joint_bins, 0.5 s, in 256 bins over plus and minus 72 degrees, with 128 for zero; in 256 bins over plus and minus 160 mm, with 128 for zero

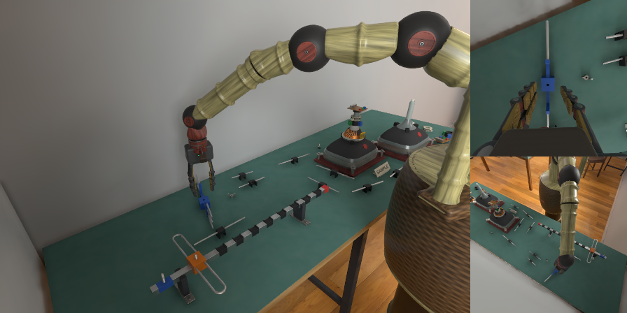R joints -52 63 20 43 0 53 48, 518 630 847, 0 1 -100, 7 -100 -1, 54. Torso joints 324. Base. Camera -366 716 1432, 86 -21 -47, -26 -96 -5

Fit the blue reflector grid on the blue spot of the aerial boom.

128 137 126 122 127 126 132 57 128 128 128 128
